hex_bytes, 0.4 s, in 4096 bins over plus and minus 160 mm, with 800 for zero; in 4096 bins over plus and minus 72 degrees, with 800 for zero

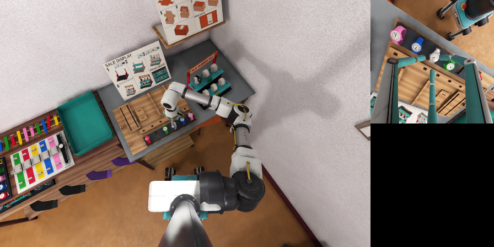R -79 1051 425, 0 100 1, -86 1 -51, 43, tips 0 -28 199, 24 14 199, -24 14 199. Base. Camera 1155, 0 93 36, 100 0 0

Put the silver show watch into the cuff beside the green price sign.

80781586C800800800C09800800800800800800800800800800800800
